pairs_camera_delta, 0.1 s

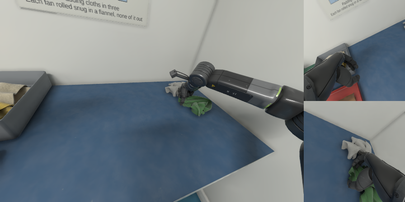R 163 -6 600, -14 79 59, 19 -57 80, 49, tips 15 15 124, 24 78 125, 6 78 125, -10 40 66, -22 40 59. L -314 -13 154, 11 74 66, 35 59 -72, 20, tips 15 -29 124, 24 -64 126, 7 -64 126, -10 -40 66, -22 -39 59. Base. Head -22 16. Camera 1126, 14 -79 -59

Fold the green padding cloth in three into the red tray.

R: position x=+0 y=+2 z=+1 grip=+1 thumb thumb_x=+0 thumb_y=-1 thumb_z=-1 index index_x=+0 index_y=+0 index_z=+0 middle middle_x=+0 middle_y=+0 middle_z=+0 ring ring_x=+0 ring_y=+0 ring_z=+0 little little_x=+0 little_y=+0 little_z=+0 | L: position x=+0 y=+0 z=+0 rotation rx=+0.0 ry=+0.0 rz=-0.1 grip=+1 thumb thumb_x=+0 thumb_y=+0 thumb_z=+0 index index_x=+0 index_y=+0 index_z=+0 middle middle_x=+0 middle_y=+0 middle_z=+0 ring ring_x=+0 ring_y=+0 ring_z=+0 little little_x=+1 little_y=-1 little_z=-1 | base forward=+0 left=+0 turn_left=+0.0
